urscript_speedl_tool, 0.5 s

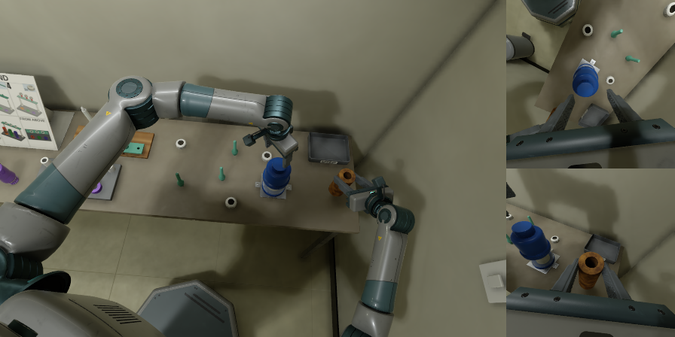R 368 887 407, -18 65 74, 97 0 23, 54. L 126 820 457, 14 98 12, -59 -1 80, 80. Base. Camera 1076, 5 90 44, 100 -6 0

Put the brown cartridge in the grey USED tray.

speedl(in_tool([0.108, 0.007, 0.116, -0.49, -0.01, 0.41]), a=5) # right
rq_move(167) # right
speedl(in_tool([0.139, 0.151, -0.052, -0.04, -0.44, 0.00]), a=5) # left
rq_move(96) # left
set_base([0.000, 0.000, 0.000])
